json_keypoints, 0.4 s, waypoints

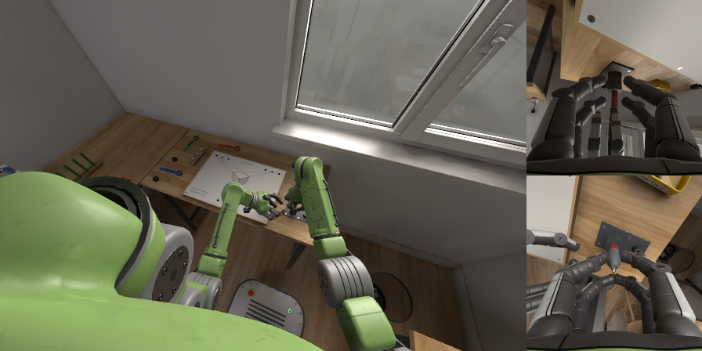R 483 21 108, 0 0 -100, 41 -91 0, 11, tips 18 -14 145, 18 13 146, -18 4 142, -18 -5 142. L 458 93 75, 36 -61 -71, 86 51 0, 24, tips 18 20 147, 18 -20 147, -18 -20 147, -18 20 147. Base. Camera 101 28 809, 55 21 -81, 36 -93 0
{"right": {"points": [483.1, 21.1, 227.6, 476.6, 34.8, 107.5, 489.3, 6.8, 107.6], "thumb": [17.8, -13.6, 145.3], "index": [18.4, 13.1, 145.7], "middle": [-18.4, 4.3, 141.8], "ring": [-18.4, -5.1, 141.9]}, "left": {"points": [414.8, 165.9, 160.0, 477.0, 104.4, 75.0, 439.5, 82.1, 74.9], "thumb": [18.4, 19.9, 146.8], "index": [18.4, -19.8, 146.7], "middle": [-18.4, -19.7, 146.9], "ring": [-18.4, 19.8, 146.7]}, "base": [0.0, 0.0, 0.000]}

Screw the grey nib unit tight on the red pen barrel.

{"right": {"points": [483.5, 37.2, 226.8, 488.1, 45.5, 106.8, 478.3, 28.1, 106.9], "thumb": [18.1, 16.4, 128.2], "index": [18.4, -29.2, 117.2], "middle": [-18.4, -26.2, 120.3], "ring": [-18.4, 25.9, 119.9]}, "left": {"points": [414.8, 166.0, 160.0, 477.1, 104.6, 74.9, 439.4, 82.1, 74.9], "thumb": [18.4, 19.5, 147.0], "index": [18.4, -19.4, 147.1], "middle": [-18.4, -19.8, 146.8], "ring": [-18.4, 19.2, 146.8]}, "base": [0.0, -0.1, 0.000]}
